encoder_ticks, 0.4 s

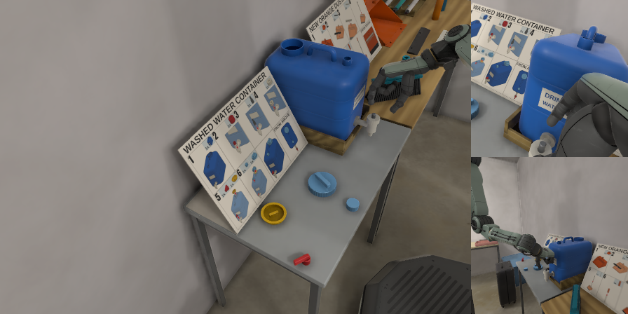R joints 42 4 77 52 -84 -67, 477 -103 158, -2 42 -91, 90 40 17, 30, tips 20 22 149, 20 90 151, 8 52 89, -13 49 80. Torso joints 834. Camera -21 787 935, 59 -38 -71, -62 -77 -10
2522,2098,2922,2641,1091,1285,30,20,22,149,20,90,151,8,52,89,-13,49,80,834

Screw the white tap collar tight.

2509,2173,2691,2693,1166,1229,24,20,27,149,20,84,151,8,52,89,-13,49,79,834
